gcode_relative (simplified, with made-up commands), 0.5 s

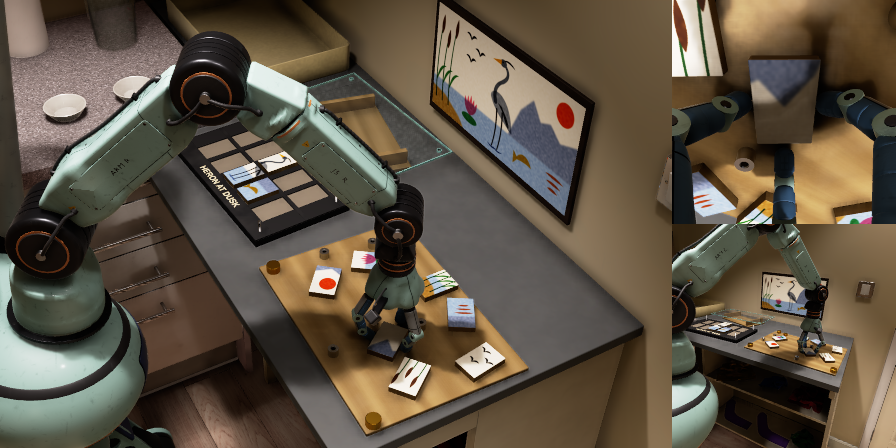R 464 -211 23, 0 1 -100, -23 97 1, 56, tips 0 -36 146, 31 18 147, -31 18 146. Base. Camera -23 -1192 1171, 28 71 -64, 93 -37 0

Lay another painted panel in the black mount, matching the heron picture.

G91 G1 X0.0 Y0.3 Z-0.6 A0.0 B0.0 C0.0 S31.0
M100 (thumb) 0.0 9.0 -0.2
M100 (index) -7.9 -4.9 -0.2
M100 (middle) 6.5 -4.2 0.0
